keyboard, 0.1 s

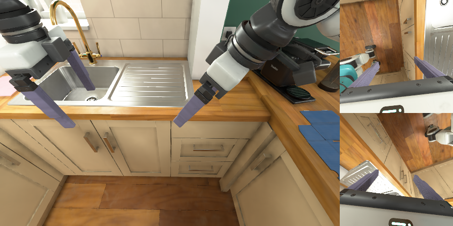R 66 246 273, -33 91 26, -63 0 -78, 128. L -241 247 286, 7 100 6, 0 -6 100, 128. Base. Head 0 45. Camera 427, 0 71 71, 100 0 0

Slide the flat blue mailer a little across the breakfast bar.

B 28 0 0.0
